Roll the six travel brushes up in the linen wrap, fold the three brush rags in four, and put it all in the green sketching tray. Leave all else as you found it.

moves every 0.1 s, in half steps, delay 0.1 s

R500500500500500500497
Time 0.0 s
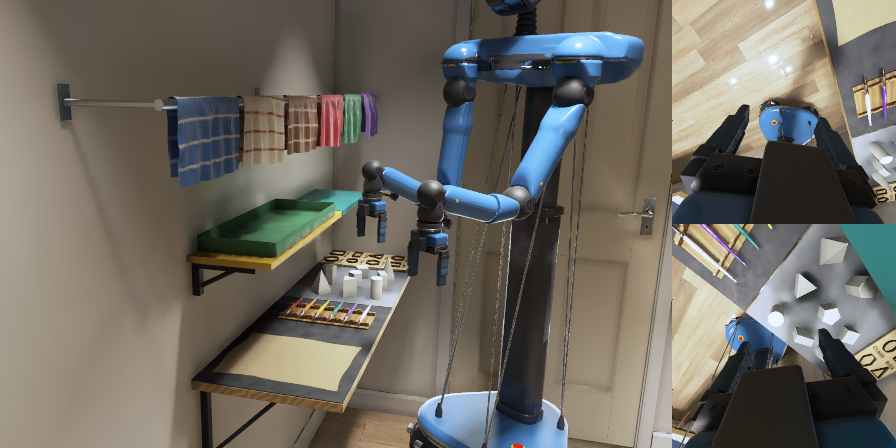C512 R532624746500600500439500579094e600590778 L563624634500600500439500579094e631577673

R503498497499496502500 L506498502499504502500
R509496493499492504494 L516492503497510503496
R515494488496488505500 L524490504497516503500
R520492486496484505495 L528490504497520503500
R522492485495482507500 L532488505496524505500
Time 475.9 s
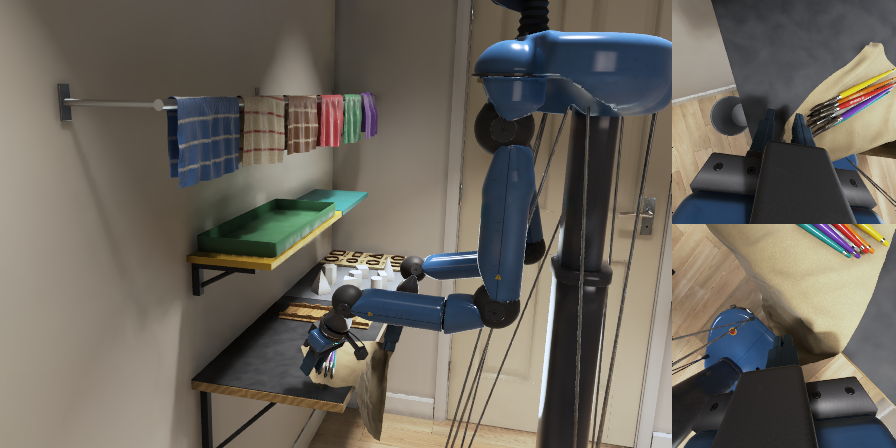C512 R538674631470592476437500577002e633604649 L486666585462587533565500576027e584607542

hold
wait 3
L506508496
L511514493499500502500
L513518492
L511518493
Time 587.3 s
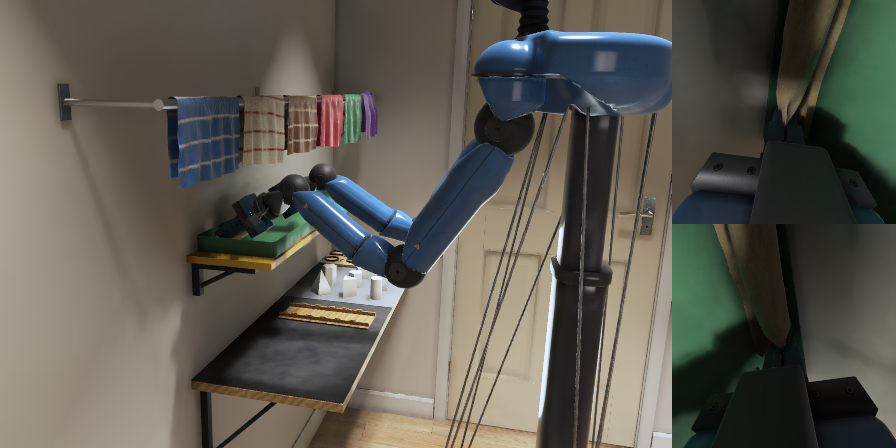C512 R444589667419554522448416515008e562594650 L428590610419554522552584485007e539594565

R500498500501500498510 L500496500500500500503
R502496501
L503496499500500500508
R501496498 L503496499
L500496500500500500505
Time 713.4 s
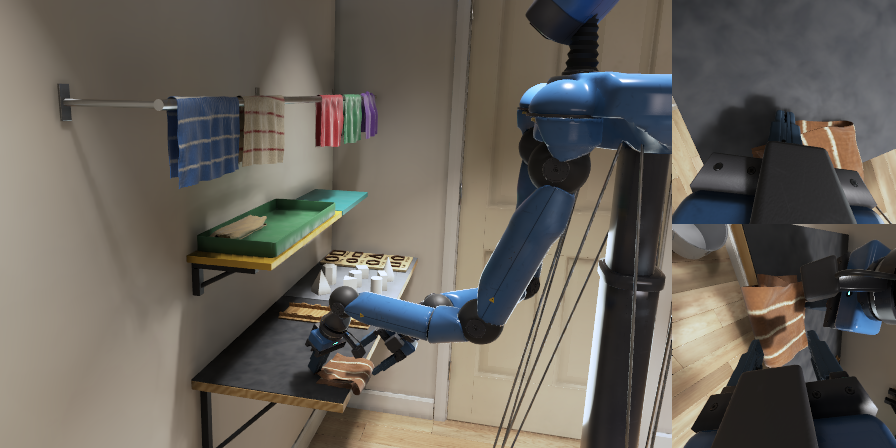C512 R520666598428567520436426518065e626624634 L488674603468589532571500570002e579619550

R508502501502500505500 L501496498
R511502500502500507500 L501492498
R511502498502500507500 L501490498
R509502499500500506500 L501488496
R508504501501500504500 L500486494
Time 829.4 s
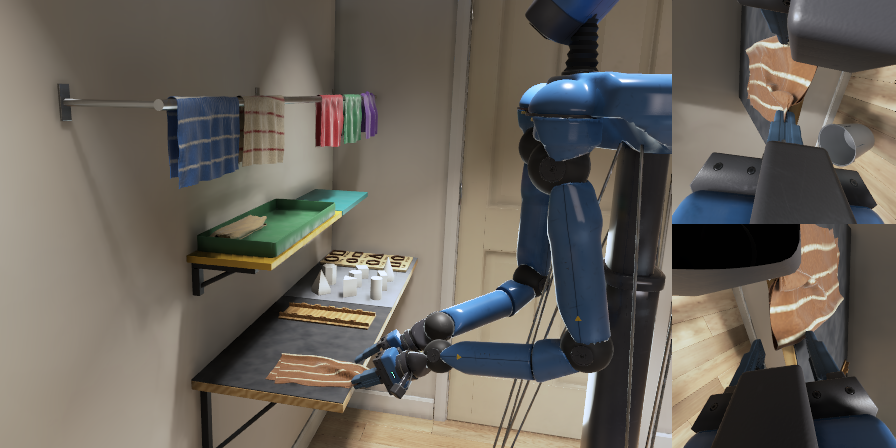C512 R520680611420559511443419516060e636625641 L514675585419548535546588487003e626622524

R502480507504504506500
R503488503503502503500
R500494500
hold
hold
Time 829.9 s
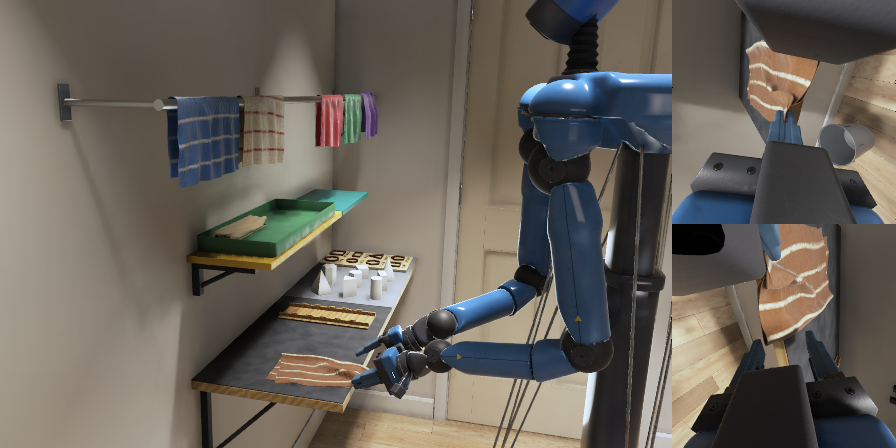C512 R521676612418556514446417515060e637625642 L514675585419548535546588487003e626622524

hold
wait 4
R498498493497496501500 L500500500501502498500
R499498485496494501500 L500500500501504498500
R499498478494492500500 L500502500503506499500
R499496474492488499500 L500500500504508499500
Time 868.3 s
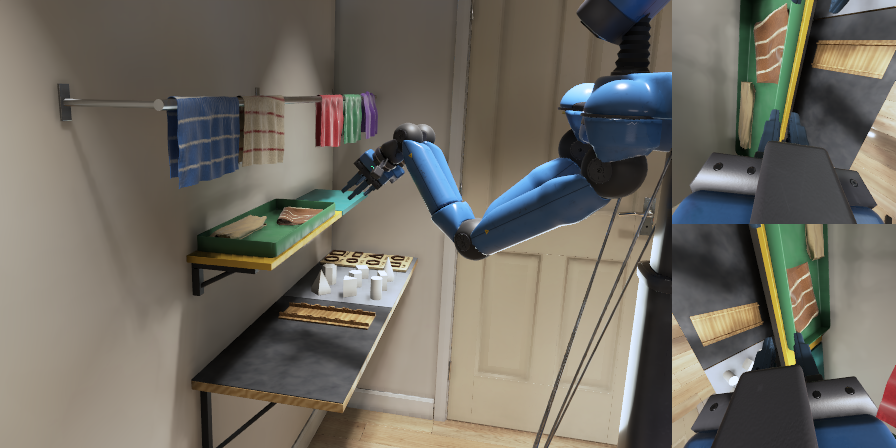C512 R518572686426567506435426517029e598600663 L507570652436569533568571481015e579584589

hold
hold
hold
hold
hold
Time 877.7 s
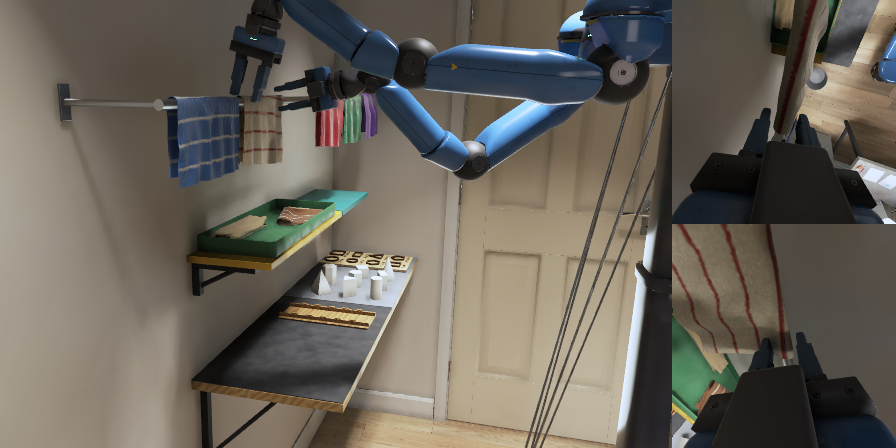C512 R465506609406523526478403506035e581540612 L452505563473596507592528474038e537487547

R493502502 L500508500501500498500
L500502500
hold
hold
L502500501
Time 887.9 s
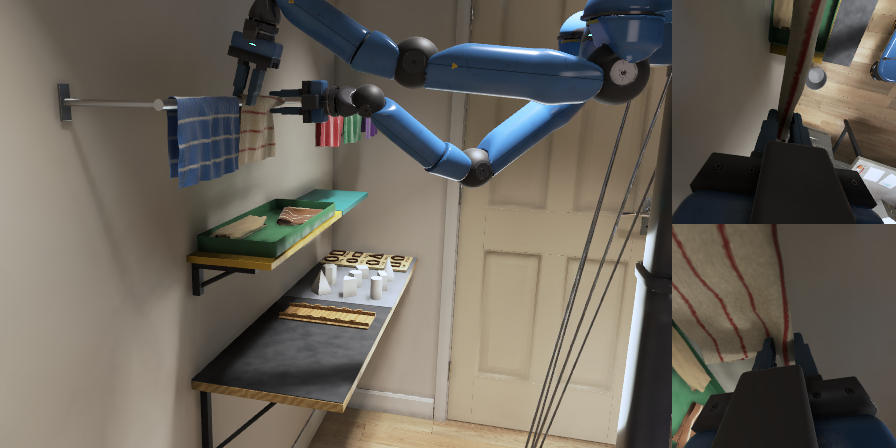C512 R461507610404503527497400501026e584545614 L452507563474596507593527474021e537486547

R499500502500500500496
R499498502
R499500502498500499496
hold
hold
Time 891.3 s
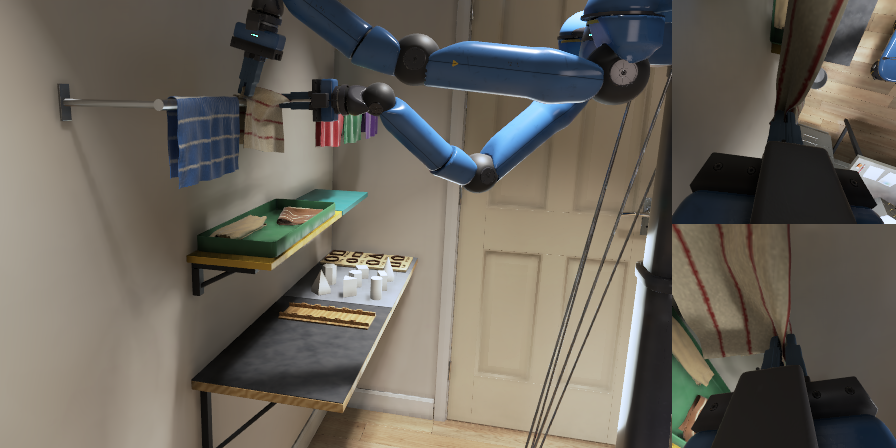C512 R467507609404504527497400501010e587548613 L453503563473596507592528474003e537485547

R510498497500500500497 L503490499
hold
hold
L502498501
hold
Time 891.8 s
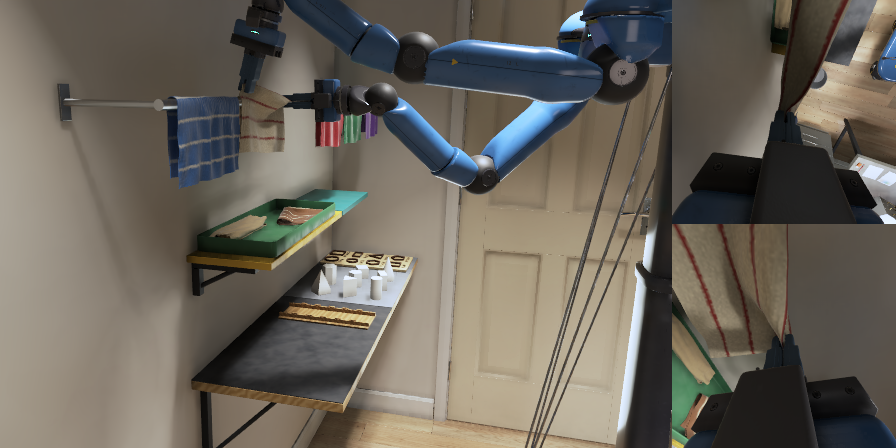C512 R468507608404504527497400501006e588549613 L453501563473596507592528474003e537484547

R500498500500500500506
hold
hold
hold
hold
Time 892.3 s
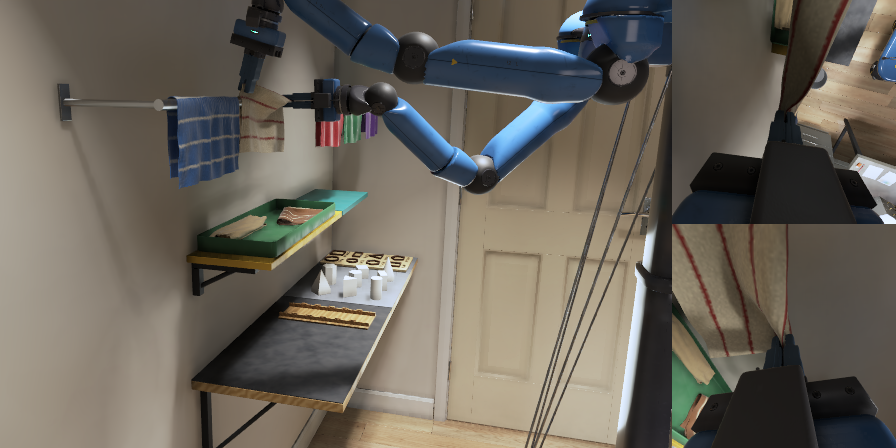C512 R468507608404504527497400501006e588549613 L453501563473596507592528474003e537484547

R502500501
hold
hold
hold
hold
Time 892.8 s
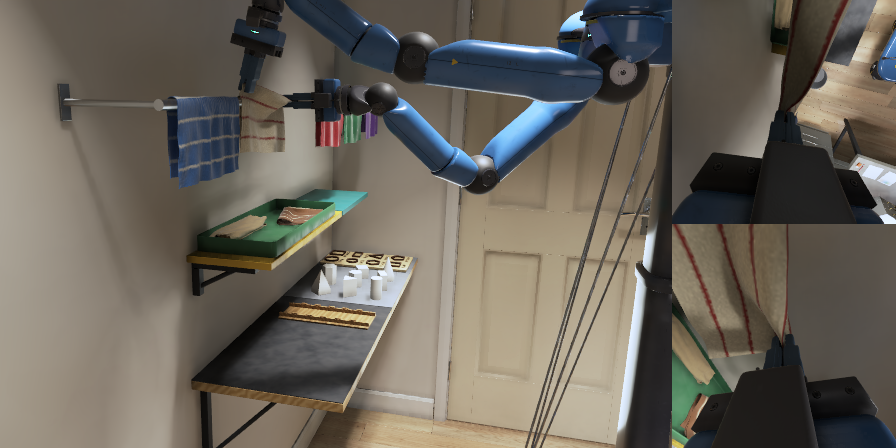C512 R468507608404504527497400501006e588549613 L453501563473596507592528474003e537484547

hold
hold
hold
hold
hold
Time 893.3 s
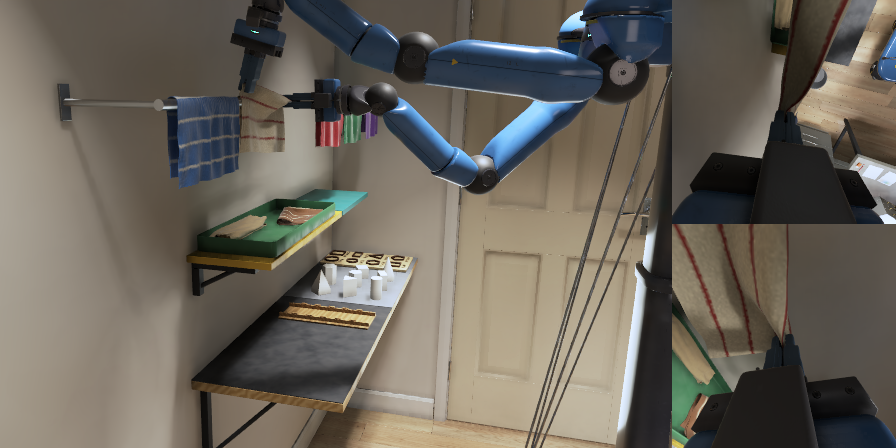C512 R468507608404504527497400501006e588549613 L453501563473596507592528474003e537484547

R500498500500500500490
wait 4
R502500501
hold
hold
hold
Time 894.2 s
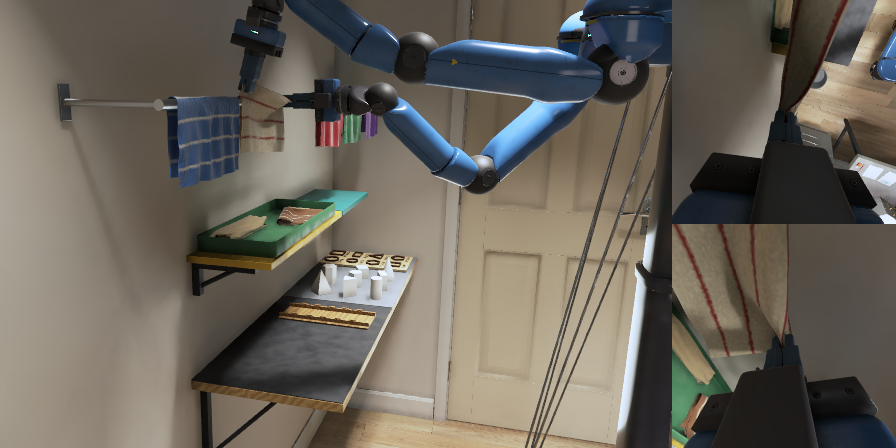C512 R468507608404504527497400501006e588549613 L453501563473596507592528474003e537484547

hold
hold
R503498499
hold
R503498499
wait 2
R501498498 L503498499502500505500
R503496499501500498500 L505496498504500512500
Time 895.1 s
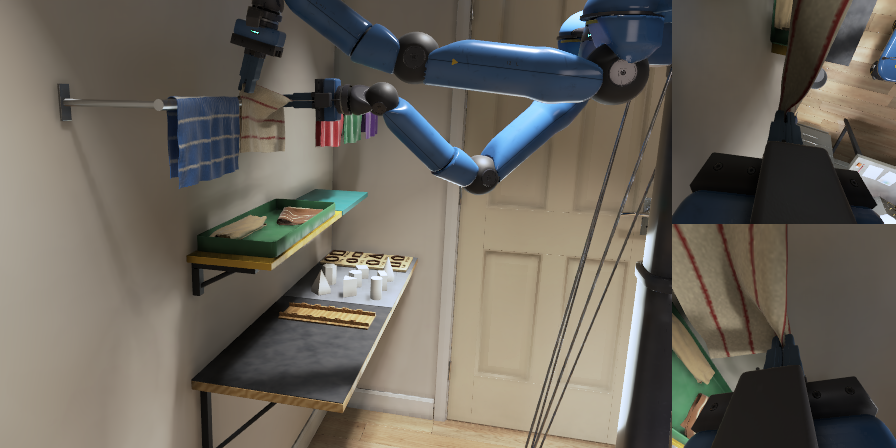C512 R469506608404504527497400501006e588549613 L453501563473596507592528474003e537484547

R503494499499500496500 L510496497505500515500
R504492499 L510496497507500517500
R504492499499500496500 L511496498506500519500
R504494499498500495500 L511496498505500521500
R506494500498500495500 L513494498506500519500
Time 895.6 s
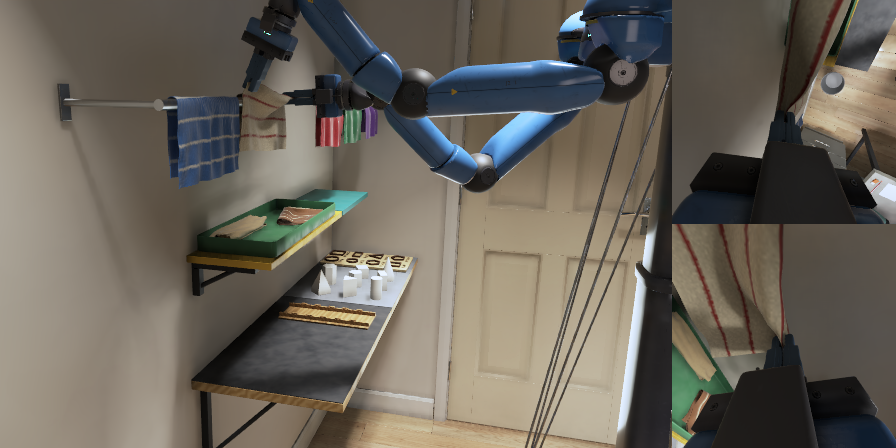C512 R469505608404507527493400502006e587548613 L455500562457590512586545476003e538501546

R507494498499500496500 L514496496506500519500
R509494499500500494500 L514498496506500519500
R511496498498500493500 L516500497506500519500
R514496496498500495500 L516500497506500519500
R516496497498500495500 L518502498504500518500
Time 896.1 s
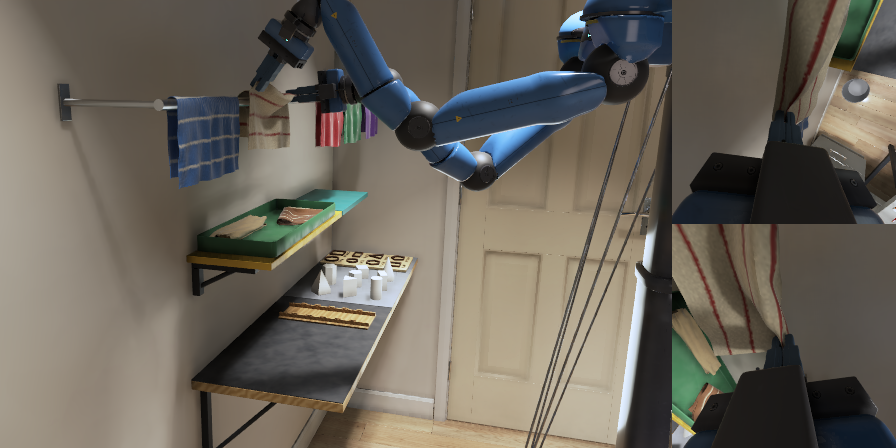C512 R471504607404513526487401503006e586547612 L459500561441579517576562479003e541516544

R520496497498500493500 L518504498504500518500
R522498497498500493500 L520504499507500517500
R522498497498500493500 L520506497505500517500
R523500495498500493500 L520506497505500517500
R525502496498500493500 L524508498505500517500
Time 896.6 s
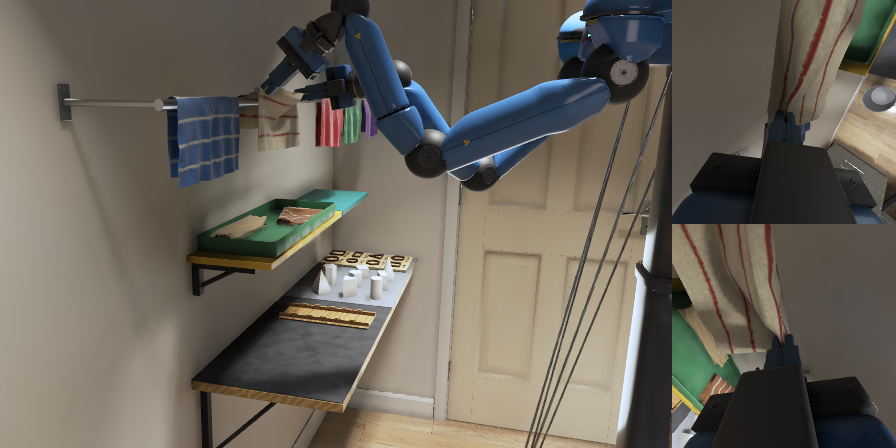C512 R477503606405519526481402505006e587547611 L464501561428567520564575482003e546530543

R524506498498502493500 L524510498505500517500
R526508499498502493500 L526512499505500517500
R528510499498500493500 L528514499505500515500
R528512499498500493500 L528516499504500514500
R528512499498500493500 L528518499502500513500
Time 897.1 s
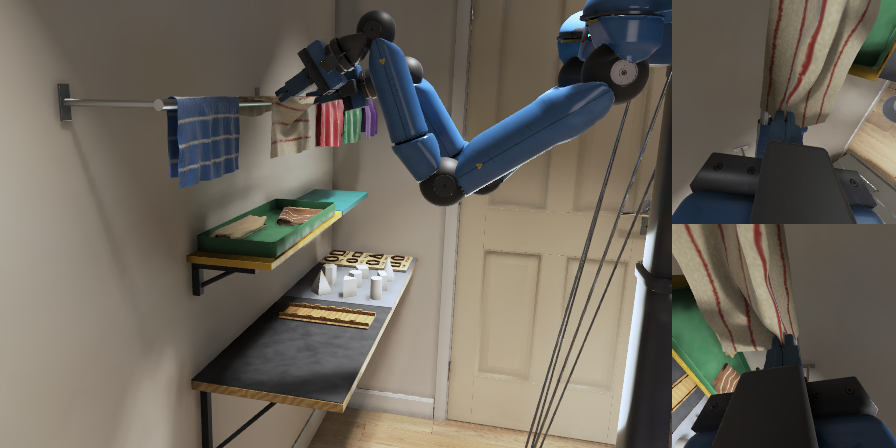C512 R484506606407526526475403507006e589549610 L471504560419554523552584486003e554543542

R526514499498500493500 L526520499503500510500
R525516501498500495500 L523520500504500508500
R523518502498500495500 L523522502
R520520503499500496500 L522524504501500504500
R520522503499500496500 L520524503
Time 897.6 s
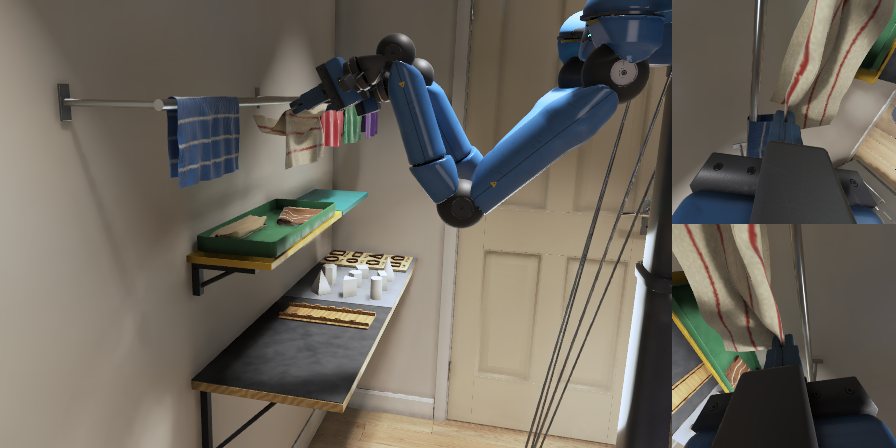C512 R491510606409532525469405508006e592552610 L478510560415547524545589488003e562554541

R521524506498500495500 L520526505
R521528506498502495500 L520526505501500503500
R519528507499502496500 L517528506
R517528506499500496500 L517526506
R516530508499500496500 L517526506
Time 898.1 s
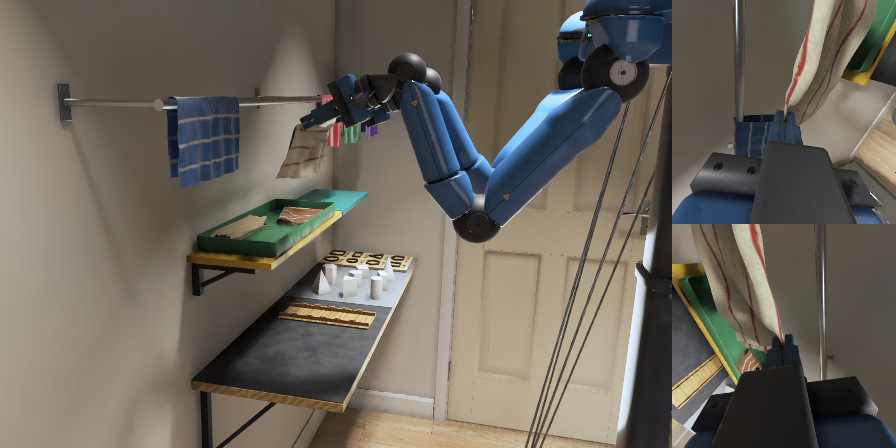C512 R496518607410536526465407510005e597557611 L483518562414545524543590489003e571561541

R516528510499500496500 L516528508
R514528509499500496500 L516528510499502502500
R513528511499500496500 L516526510
R513528511499498496500 L517526510500500500500
R510528512498498495500 L517528512501498498500
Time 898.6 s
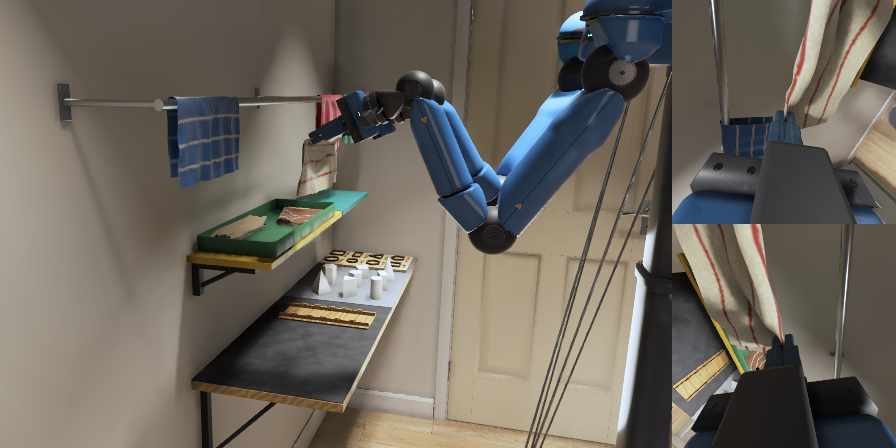C512 R500526610412540525462408510005e601561614 L488525564414544525542590488003e579567541

R512530515498498495500 L516532514499498496500
R512530515499498496500 L516532514499498496500
R511530517499498496500 L516530514499498496500
R512530515500498494500 L516528514499498496500
R510528514500498494500 L514528514499498496500
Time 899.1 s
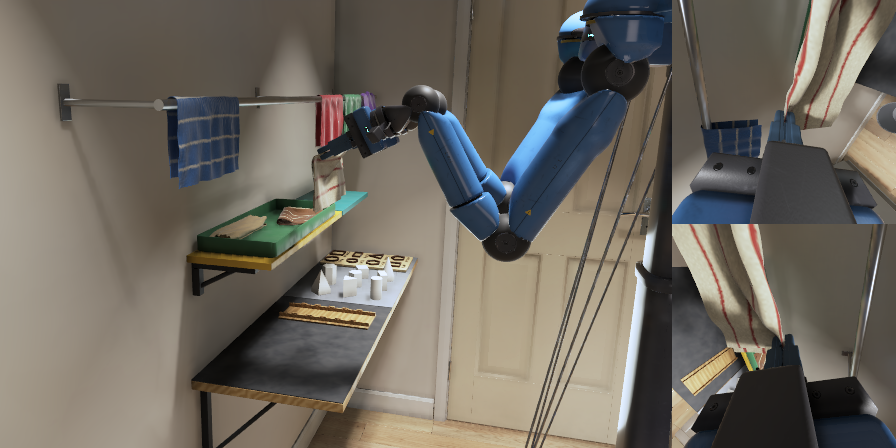C512 R503534614413544523457410510005e606566618 L492534568415547523546588489003e586571542

R510524514499498496500 L512524513
R509522512499498497500 L511522510499498497500
R507518509499500497500 L510518508499498497500
R506514508499500497500 L508514507
L505506504501500498500
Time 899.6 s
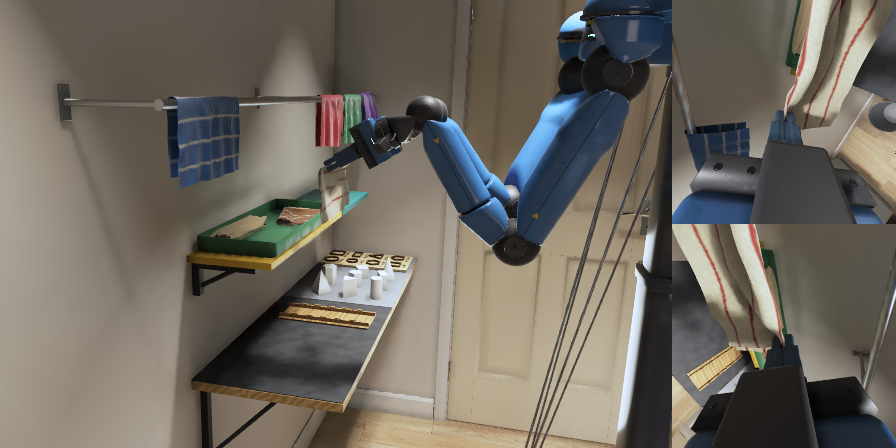C512 R506541617415548521453412510005e610569621 L495540571416550521549587489003e592573542

hold
R500500500
hold
L500500500
hold
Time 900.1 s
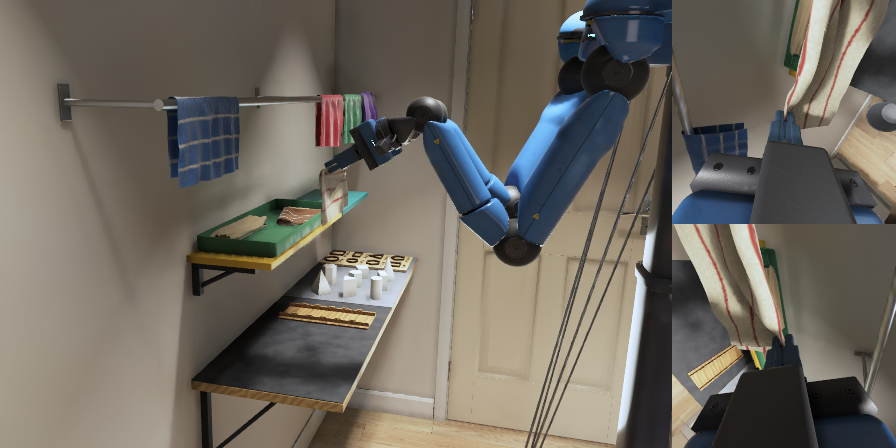C512 R506541618415548521453412511005e611569622 L496541571416550521549586489003e592573542

hold
hold
hold
hold
hold
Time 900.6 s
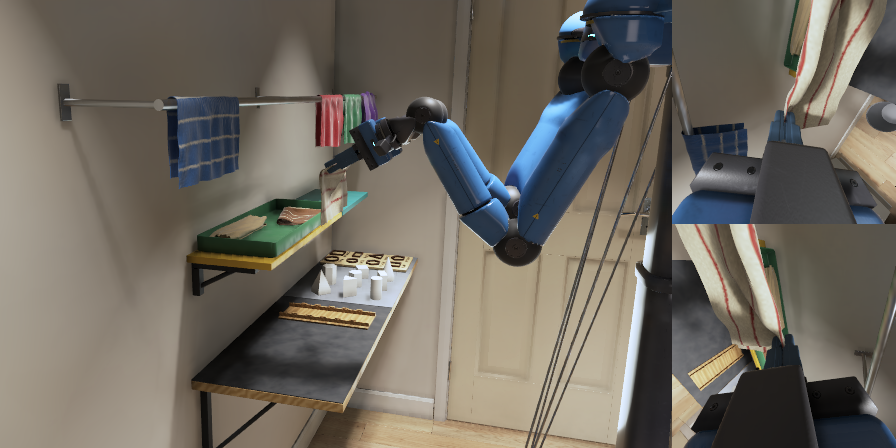C512 R506541618415548521453412511005e611569622 L496541571416550521549586489003e592573542

hold
hold
hold
hold
B502500500
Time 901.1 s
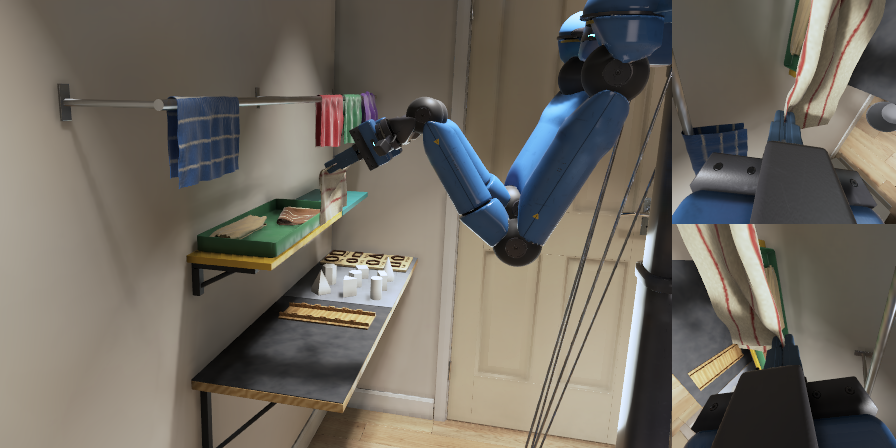C512 R506541618415548521453412511005e611569622 L496541571416550521549586489003e592573542

B508500500
B516500500
B523499500
B527499500
B527500500
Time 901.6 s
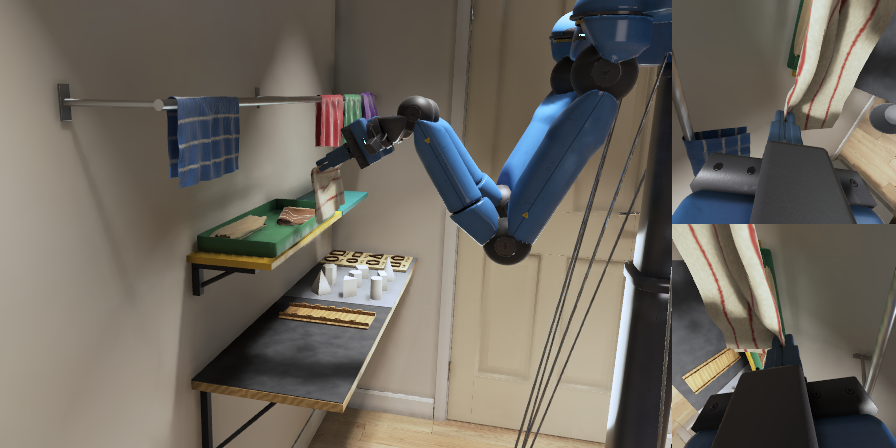C512 R499541619415548521454412510005e605569623 L489541573416550521549587489003e587573544

B524500500
B519499500
B512499501
hold
hold
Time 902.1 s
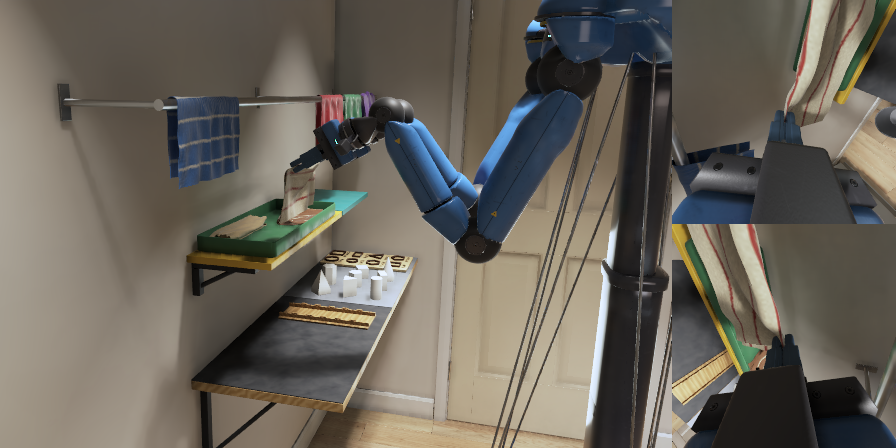C512 R487542623415548521453412511005e593569627 L477542576416551521550586489003e575573547

hold
hold
hold
hold
hold
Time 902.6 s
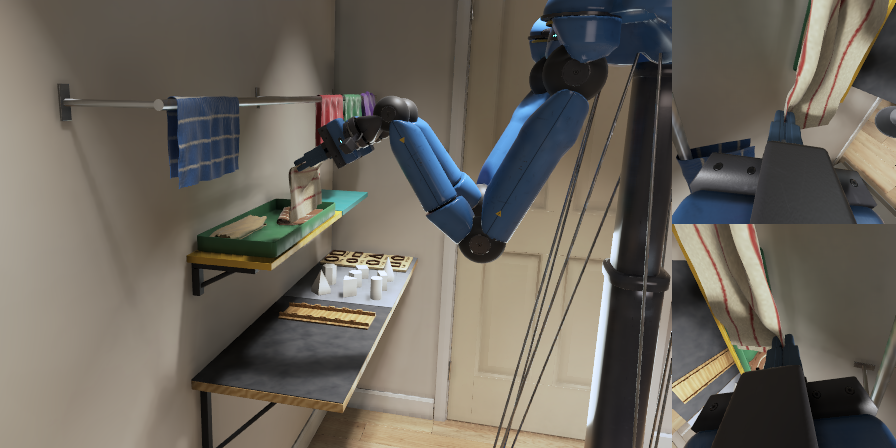C512 R489541622415548521453412510005e593569627 L479541576416550521549586489003e575573547

hold
hold
hold
R503500499 L503500499
R500508500e500510500 L500508500e500510500
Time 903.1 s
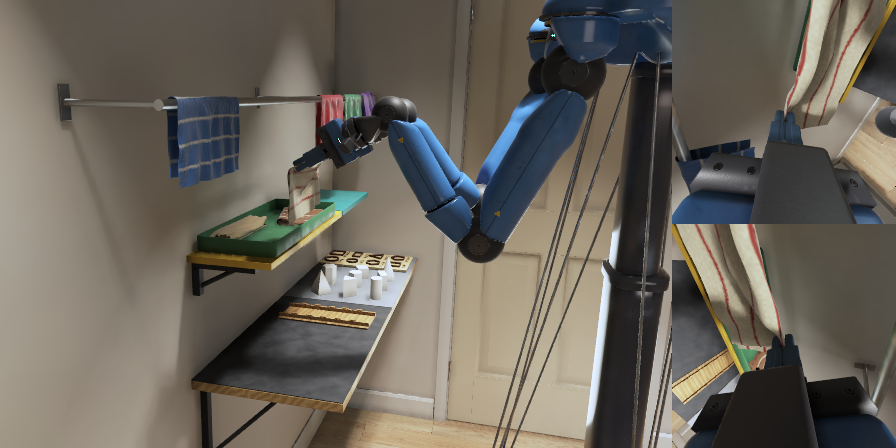C512 R488541622415548521453412510005e593569627 L478541576416550521549586489003e575573547

R497522501e500522500 L497520501e500522500
R497532501e500532500 L497532501e497532501
R500540500e502540501 L500540500e503540499
R502548501e506544502 L503550499e507544498
R503548499e504544501 L503548499e505544498
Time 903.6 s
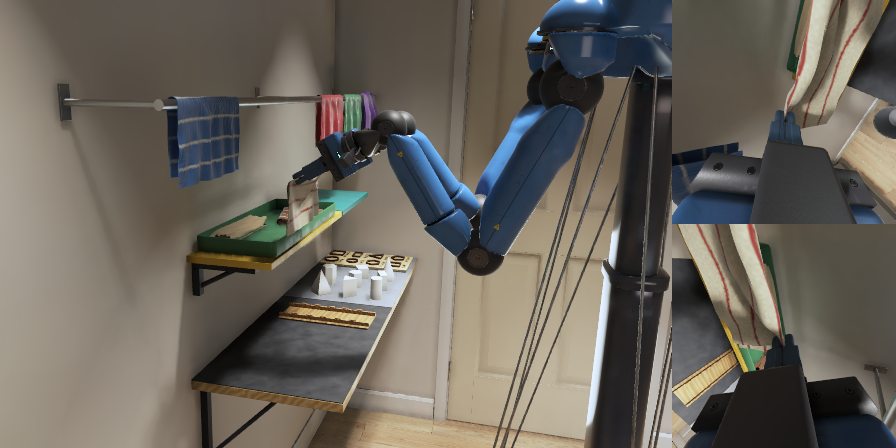C512 R488550622415548521453412510005e593576627 L478550576416550521549586489003e576580547

R503544499e502542501 L500544500e503542499
R500540500e500540500 L500540500e500540500
R500540500e500540500 L500540500e500540500
R500538500e498540499 L500538500e497540501
R500540500e500542500 L500540500e500542500
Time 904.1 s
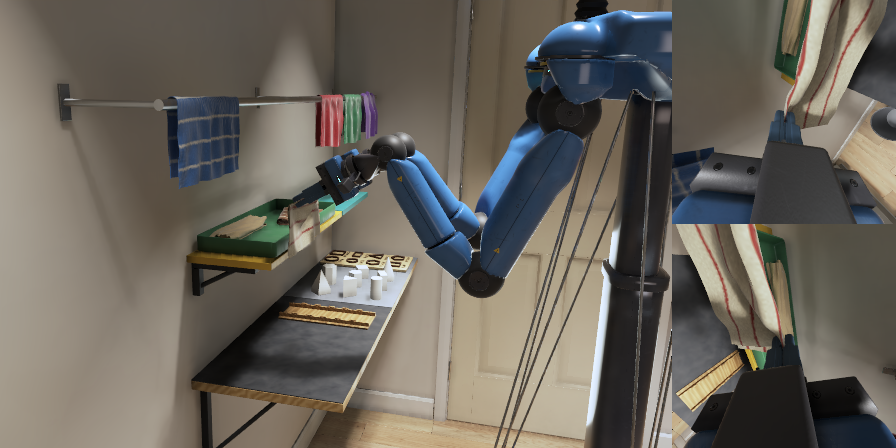C512 R488562622415548521453412510005e594588627 L478562576416550521549586489003e577592547

R500540500e500540500 L502540501e500540500
R500538500e498538499 L502536501e497538501
R502538501e500540500 L500538500e500540500
R502538501e500540500 L500538500e500540500
R500538500e498540499 L500538500e500540500
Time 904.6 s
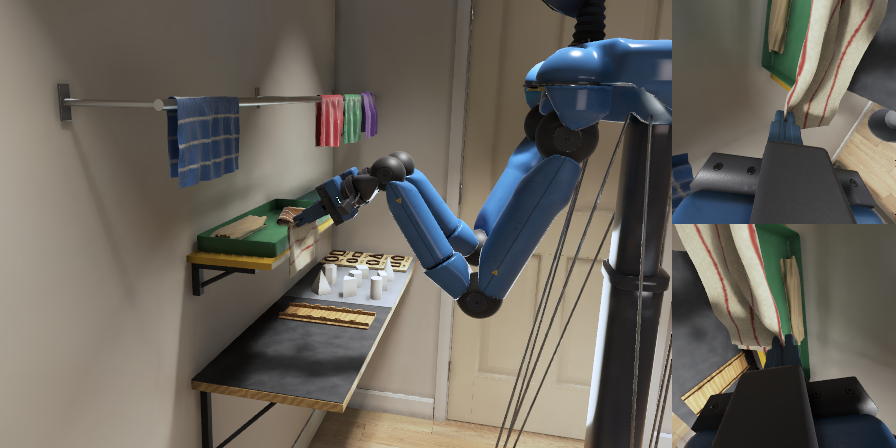C512 R488574622415548521453412510005e594599627 L478573576416550521549586489003e576603547

R500538500e498540499 L500538500e498540499
R500540500e500540500 L500540500e500540500
R500536500e498538499 L500536500e497538501
R500526500e492534497 L503526499e490536503
R500512500e492522497 L503512499e492522504
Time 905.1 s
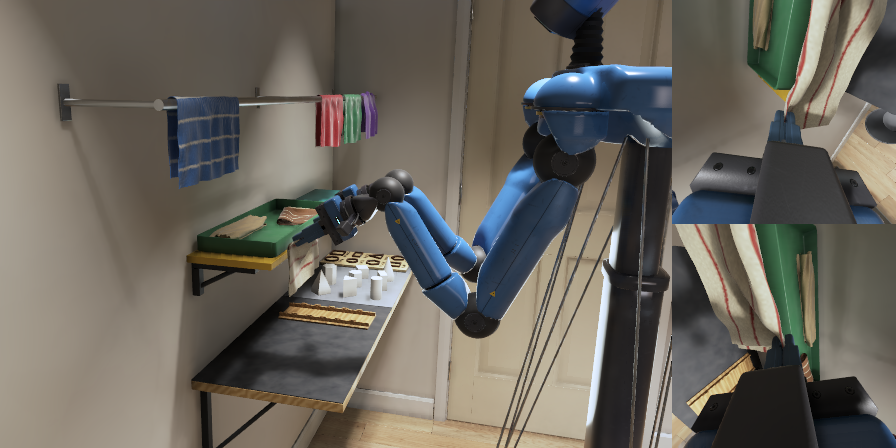C512 R488584622415548521453412510005e594610627 L478584576416550521549586489003e576615547

L500502500
hold
hold
hold
hold
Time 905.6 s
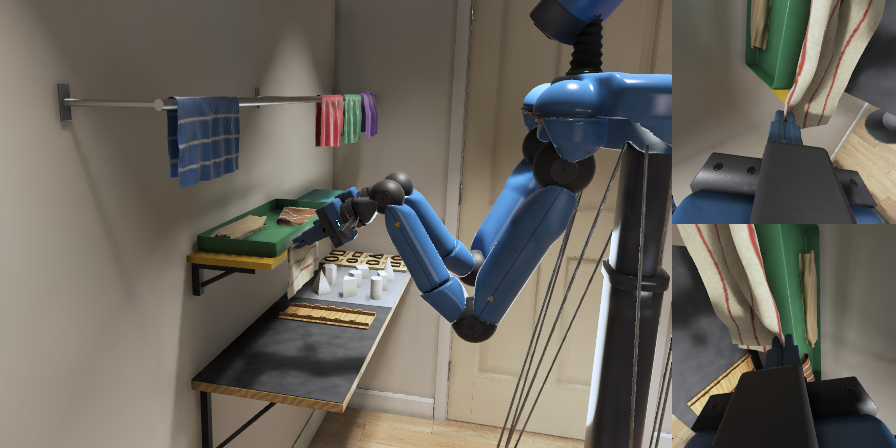C512 R488585622415548521453412510005e593613627 L478585576416550521549586489003e575617547

R503510499501496498500 L508510501501496498500
R504520499501494496500 L519520500500492494500
R506524500502492494500 L527526501501490492500
R506528500503490492500 L532528501501488490500
R506532500503490492500 L535532502501488490500
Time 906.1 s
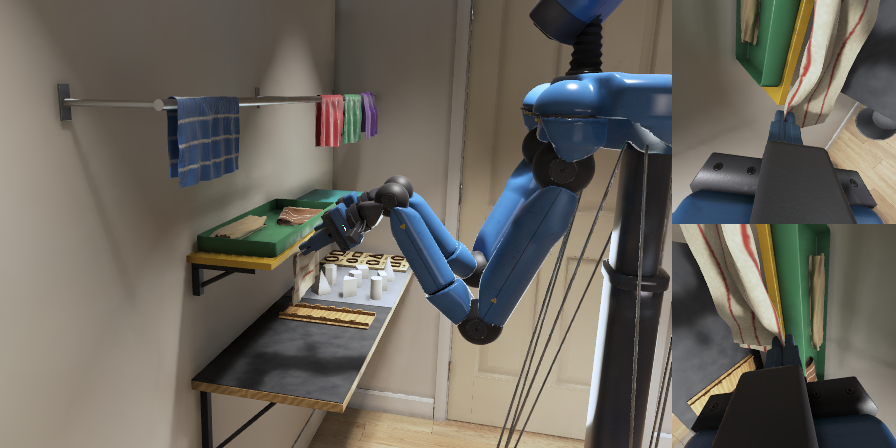C512 R489589622416551517450414507005e595614628 L483589576418554516554584493003e578618548

R507534498503488492500 L535534502501488490500
R507536498505488493500 L536536500502486488500
R507536498505488493500 L536536500502484488500
R507536498503486492500 L538538501502484488500
R504536499503486491500 L537538498505486487500
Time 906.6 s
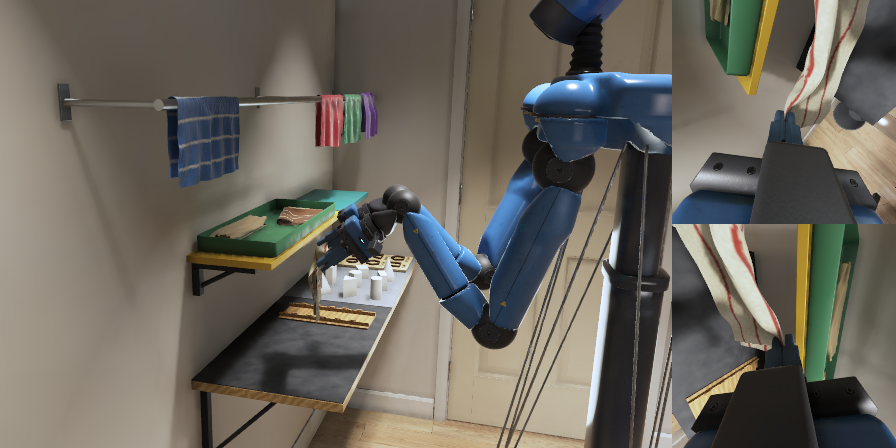C512 R491599622418556509443418498005e599616631 L493599576422562506563578502003e586621548

R503534499505486491500 L534534495507486487500
R503532497505486493500 L532532494506484489500
R502530494505486493500 L528532493506484489500
R498528493506486494500 L526530492508486490500
R496528488507484492500 L527528490508484488500
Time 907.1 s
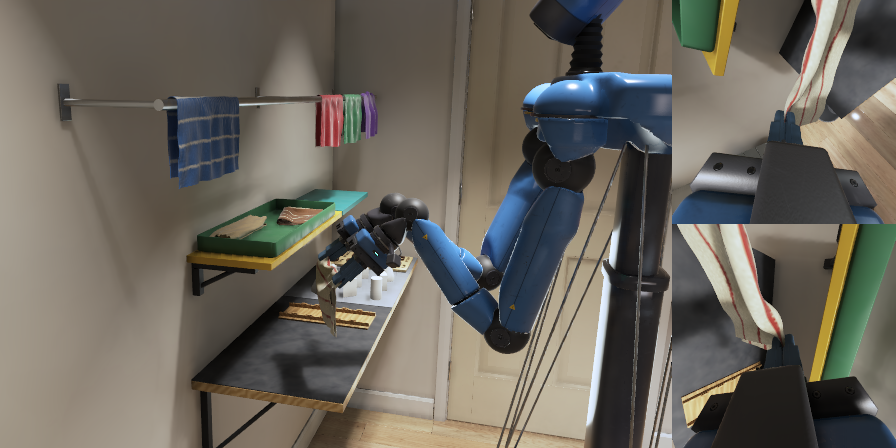C512 R491608621421562501439422486005e602618633 L502608575429570499569570516003e592623546

R496528482507482492500 L527528489511482487500
R494526476507482492500 L525528490511482487500
R490528473507482492500 L525528490511482487500
R489528471507480492500 L525526490513482488500
R490526469506480494500 L526526488515480488500
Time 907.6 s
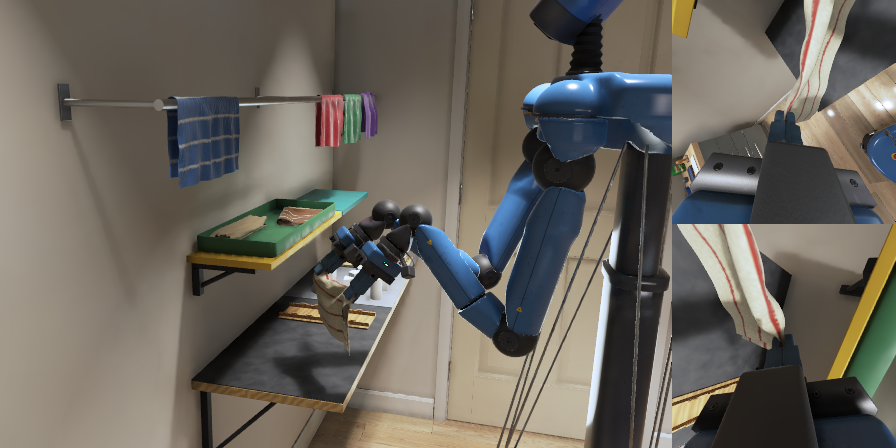C512 R489617615427568493437429470005e600617633 L509616572438579496573559536003e596623544

R489524466508480494500 L525526490515480488500
R487524464510480495500 L522526491515480488500
R487526464508480494500 L520526490514480490500
R487526464508480496500 L520526490514480490500
R489524466509480499500 L517524493513480492500
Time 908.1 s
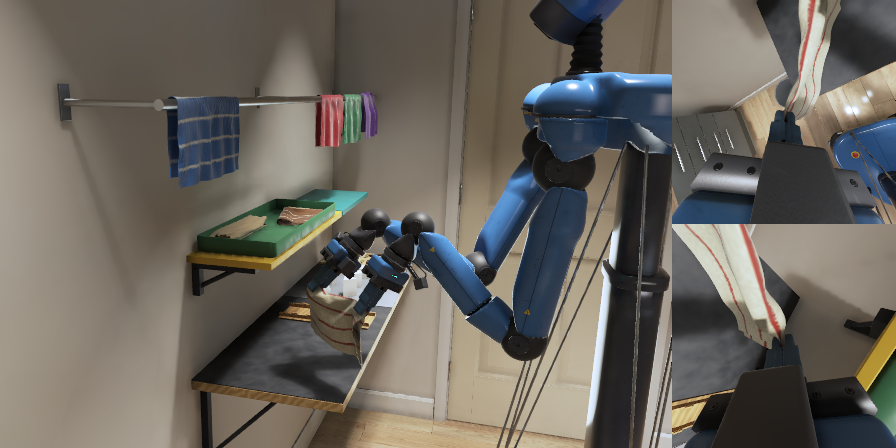C512 R485625604434573484441436450005e595614630 L516625569448586497568543559003e600624541

R491524467509482499500 L515524495515482493500
R489522464509482499500 L513524494515480495500
R489522460510480501500 L511524493514478496500
R488524457509478503500 L509524493516476497500
R486524455509476503500 L509522493518474498500
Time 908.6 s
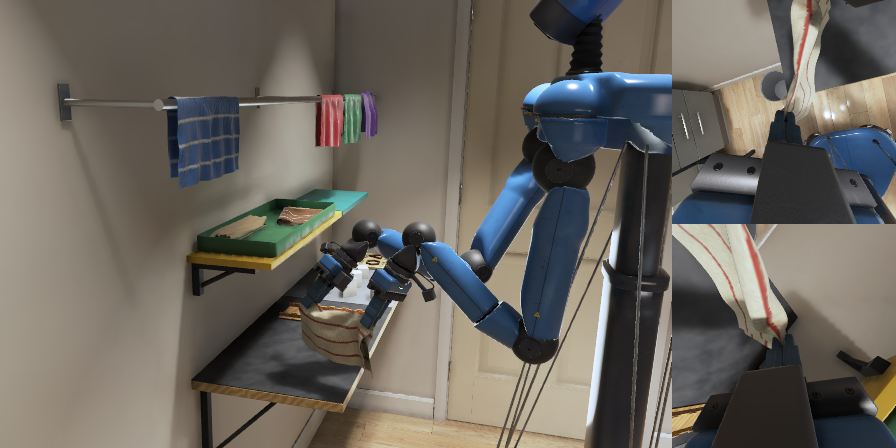C512 R482631595437575479451441436005e593613628 L519631567453588499557532575003e604625538

R486522450509476503500 L509522493518474498500
R487522453508478501500 L508522494518474498500
R488520457508480503500 L506522496517476500500
R489522464508480503500 L506522496515480499500
R492520476508484503500 L505522498513484498500
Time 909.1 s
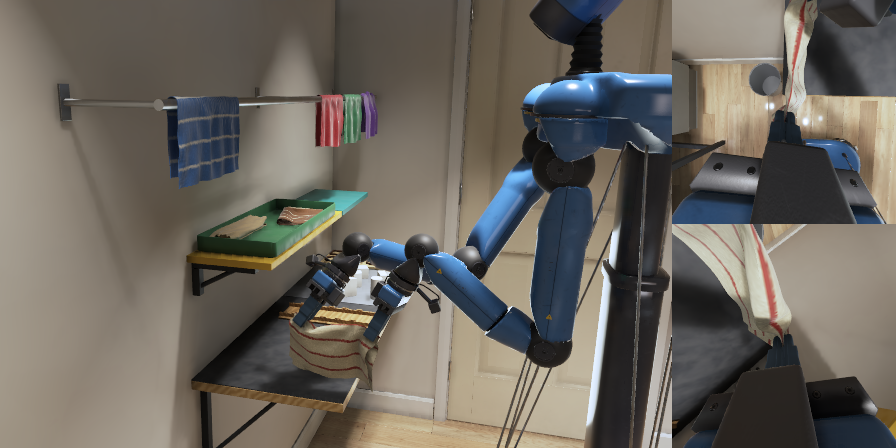C512 R479637582440575472468446422003e588609624 L521637566454589502537517591003e610625535

R493520485506490502500 L503522499513486500500
R492522497504494499500 L500522506511490500500
R492520510504496499500 L495520513511494500500
R491520518502496501500 L492520523511498500500
R487522523502498501500 L490520528509498499500
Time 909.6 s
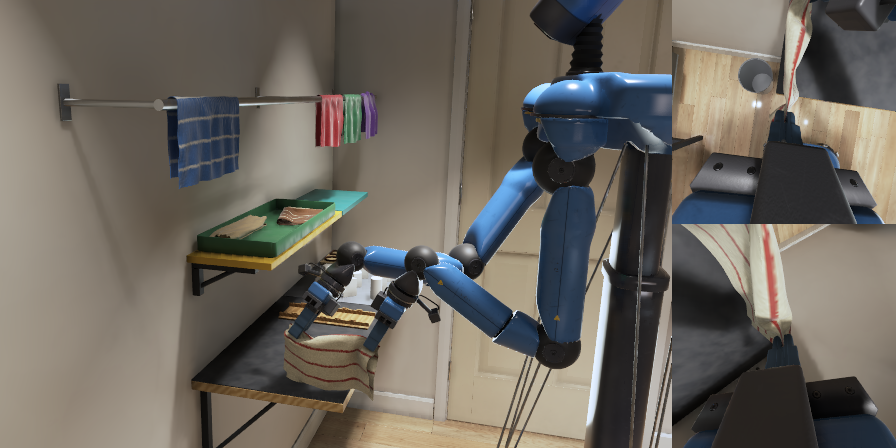C512 R476643581442576471475450417003e586607623 L520643567454588508528506596003e614625534

R488522528504498501500 L489520532509498499500
R490520528504498501500 L489520532509500499500
R490520528 L491520531507500498500
R491520526503500499500 L492518529505500498500
R492518527 L492518529504500499500
